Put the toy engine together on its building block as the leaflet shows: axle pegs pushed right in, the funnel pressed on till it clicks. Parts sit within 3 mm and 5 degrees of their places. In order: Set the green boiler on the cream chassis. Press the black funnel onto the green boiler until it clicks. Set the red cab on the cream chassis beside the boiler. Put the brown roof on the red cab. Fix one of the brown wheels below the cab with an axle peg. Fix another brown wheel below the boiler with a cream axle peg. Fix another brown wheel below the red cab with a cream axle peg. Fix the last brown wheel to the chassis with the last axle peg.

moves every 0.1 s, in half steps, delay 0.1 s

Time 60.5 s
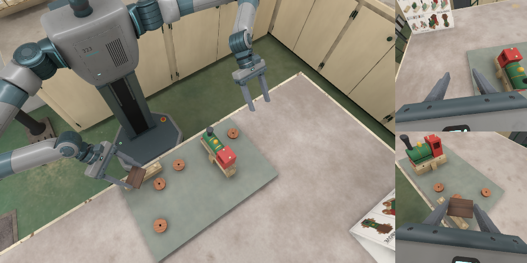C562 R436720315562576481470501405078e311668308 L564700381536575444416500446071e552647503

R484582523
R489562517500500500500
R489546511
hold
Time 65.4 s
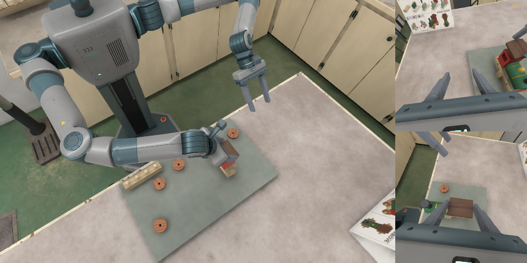C562 R528704335546584529552501415078e411656321 L564700381536575444416500446071e552647502

R496504500
hold
hold
hold
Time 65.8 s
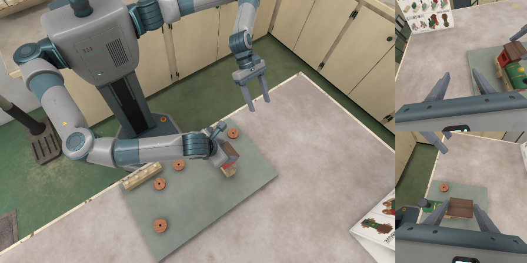C562 R528706335546584529553500415078e412658321 L564700381536575444416500446071e552647502

hold
R496498500
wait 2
R496496500505500492500
R494496498509500485500
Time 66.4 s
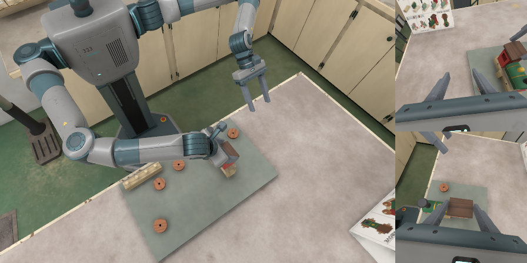C562 R528706335546584529553500415078e412658321 L564700381536575444416500446071e552647502

R492498497514500479500
R492496499514500479500
R492498499511500483500
hold
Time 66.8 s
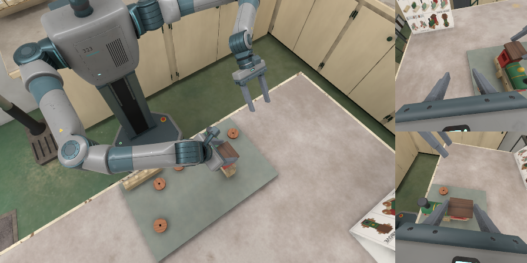C562 R527706334554577534553500415078e406663318 L564700380536575444416500446071e552647502

hold
hold
hold
hold
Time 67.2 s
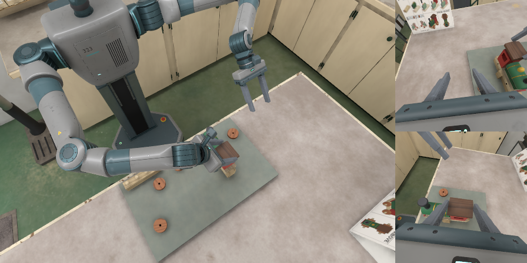C562 R527706334556575535553500415078e404665317 L564700381536575444416500446071e552647502

hold
R496502500
R496506502
R496510502
R496512502
